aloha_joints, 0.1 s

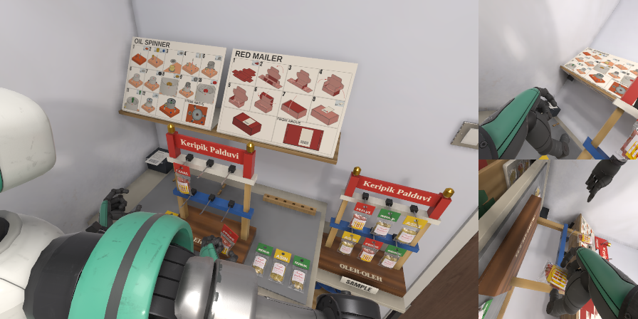R joints 9 76 -80 127 -79 -67 57, 333 -254 155, 86 -44 -25, 50 84 23, 31, tips 16 16 108, 16 78 109, 6 45 63, -10 43 56, -22 42 51. L joints -23 16 -32 122 -88 -38 157, 408 69 237, 83 -53 -17, -56 -78 -28, 40, tips 15 -10 116, 15 -85 116, 6 -44 74, -10 -40 66, -21 -39 59. Torso joints 420. Base. Camera -141 -336 841, 80 8 -59, 12 -99 3
[-0.408, 0.279, -0.555, 2.130, -1.544, -0.659, 2.747, 0.41, 0.015, -0.010, 0.116, 0.015, -0.085, 0.116, 0.006, -0.044, 0.074, -0.010, -0.040, 0.066, -0.021, -0.039, 0.059, 0.157, 1.321, -1.391, 2.220, -1.381, -1.177, 0.992, 0.32, 0.016, 0.016, 0.108, 0.016, 0.078, 0.109, 0.006, 0.045, 0.063, -0.010, 0.043, 0.056, -0.022, 0.042, 0.051, 0.420, 0.000, 0.000, 0.000]

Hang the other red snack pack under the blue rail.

[-0.408, 0.279, -0.555, 2.130, -1.544, -0.659, 2.747, 0.41, 0.015, -0.010, 0.116, 0.014, -0.084, 0.117, 0.006, -0.044, 0.074, -0.010, -0.040, 0.066, -0.022, -0.039, 0.059, 0.217, 1.219, -1.376, 2.189, -1.324, -1.012, 0.827, 0.16, 0.016, 0.022, 0.107, 0.017, 0.071, 0.107, 0.006, 0.045, 0.062, -0.011, 0.043, 0.056, -0.021, 0.041, 0.052, 0.420, 0.000, 0.000, 0.000]
